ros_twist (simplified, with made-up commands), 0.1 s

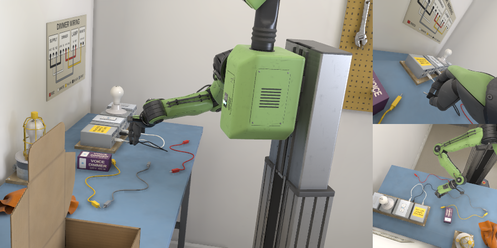R 328 -478 87, 10 -26 -96, 14 -95 27, 6, tips 14 35 124, 24 56 125, 5 57 125, -10 42 56. Base. Camera 522 1234 701, -21 -93 -30, -98 20 9

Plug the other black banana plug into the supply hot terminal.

twist: {linear: {x: -0.062, y: -0.182, z: -0.019}, angular: {x: -0.20, y: -0.07, z: -1.07}}
gripper: {position: 0.000}
thumb: {thumb_x: 0.000, thumb_y: 0.000, thumb_z: 0.000}
index: {index_x: 0.000, index_y: 0.000, index_z: 0.000}
middle: {middle_x: 0.000, middle_y: 0.000, middle_z: 0.000}
ring: {ring_x: 0.000, ring_y: 0.000, ring_z: 0.000}
cmd_vel: {linear: {x: 0.000, y: 0.000}, angular: {z: 0.00}}
